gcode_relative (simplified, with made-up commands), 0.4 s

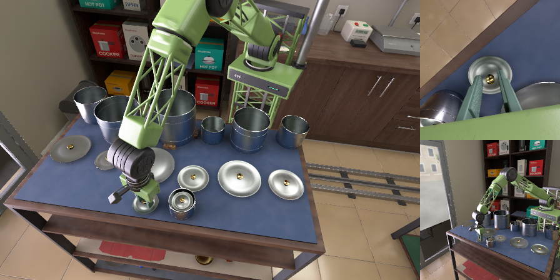R 986 -19 915, 0 0 -100, 0 -100 0, 31. Base. Camera 1209 311 1610, -62 -31 -72, -50 86 6

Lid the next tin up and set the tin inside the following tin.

G91 G1 X0.0 Y0.1 Z-1.6 A0.0 B0.0 C0.0 S0.0
